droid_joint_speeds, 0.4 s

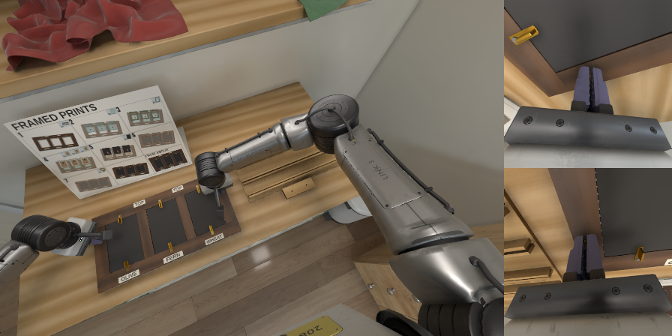R joints 78 12 -110 93 76 -69 82, 454 15 864, 0 0 -100, -6 100 0, 3. L joints 52 70 -79 102 72 -69 -86, 431 434 861, -1 0 -100, -87 49 0, 3. Torso joints 476. Base. Head -20 66. Camera 216 -20 1522, 38 -14 -91, -34 -94 0

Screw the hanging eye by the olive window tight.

[-0.14, 0.05, 0.19, 0.00, -0.12, -0.15, 2.05, 1.00, 0.06, 0.01, -0.08, 0.01, 0.01, 0.03, -2.09, 1.00, -0.003, 0.000, 0.000, 0.000, 0.00, 0.00]
